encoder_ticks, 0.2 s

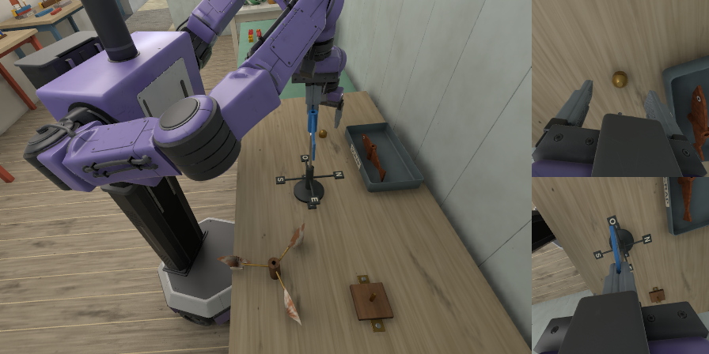R joints 104 6 99 78 -32 -128 21, 464 61 1063, 0 0 -100, 99 17 0, 4. L joints 141 34 13 108 -37 -54 120, 479 300 865, 0 0 -100, 98 -22 0, 80. Torso joints 704. Base. Camera 529 -489 1402, -24 65 -72, 96 26 -8
3231,2114,3170,2941,1679,591,2289,4,3657,2437,2194,3281,1628,1431,3419,80,704,0,0,2048

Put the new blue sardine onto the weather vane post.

3224,2116,3167,2946,1669,599,2287,0,3657,2438,2194,3281,1628,1432,3419,80,704,0,0,2048
